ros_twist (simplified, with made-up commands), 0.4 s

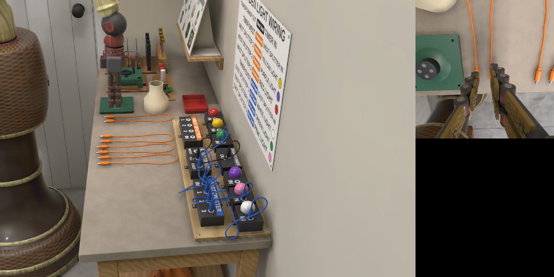R 414 -314 81, -5 0 -100, -18 -98 1, 19. Base. Camera 182 -1833 831, 31 80 -51, 94 -34 5

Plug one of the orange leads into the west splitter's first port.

twist: {linear: {x: 0.000, y: -0.003, z: -0.001}, angular: {x: 0.00, y: 0.00, z: 0.00}}
gripper: {position: 0.019}
cmd_vel: {linear: {x: 0.008, y: 0.047}, angular: {z: 0.000}}
